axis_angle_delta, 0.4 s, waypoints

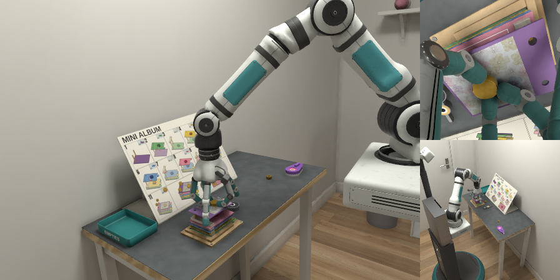R 503 307 873, 0 1 -100, 99 10 0, 20, tips 0 -20 133, 94 -31 143, 9 12 132, -12 15 132, -93 -30 143. Base. Camera -28 1002 1339, 58 -76 -29, -81 -58 -7

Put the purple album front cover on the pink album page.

position: 0.0 0.0 -0.5; gripper: 0.5; thumb: 0.0 0.4 -0.2; index: 0.0 0.0 0.0; middle: -0.1 -0.1 -0.1; ring: 0.2 -0.4 -0.3; little: 0.1 0.0 0.0
